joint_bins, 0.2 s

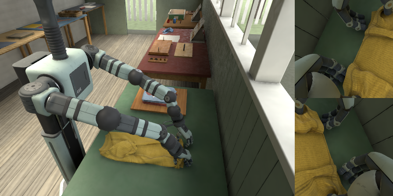R joints 87 8 45 50 23 -8 -55, 647 -101 818, -10 -5 -99, 90 41 -11, 38, tips 12 14 104, 18 64 105, 3 65 105, -11 65 103. L joints 70 -1 101 27 45 16 -100, 646 30 817, -11 5 -99, -91 41 12, 38, tips 12 -14 104, 18 -65 105, 3 -64 105, -10 -65 102. Torso joints 786. Base. Camera 621 -679 1610, -19 80 -58, 98 22 -2

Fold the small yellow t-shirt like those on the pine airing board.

125 127 127 123 127 127 127 119 128 128 128 128 128 128 128 128 128 128 128 128 128 123 127 117 126 123 124 120 128 128 128 128 128 128 128 128 128 128 128 128 128 128 128 128
